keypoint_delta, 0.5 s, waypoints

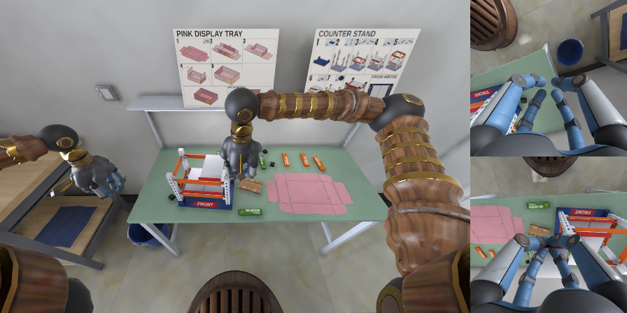R 21 466 366, 2 100 8, -68 -5 73, 6, tips 0 -13 178, 12 0 178, -1 12 178, -12 1 178. L -518 578 358, -1 100 0, -91 -1 -42, 22, tips 0 21 179, 21 0 178, 0 -20 179, -21 0 179. Base. Head 0 46. Camera 764, 0 72 69, 100 0 0

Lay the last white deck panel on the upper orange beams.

R352505520493500494501501486t499510495i488507493m503483489r517494489 L500500500504499502496499498t500500499i501500500m500499500r500500500 B500500500
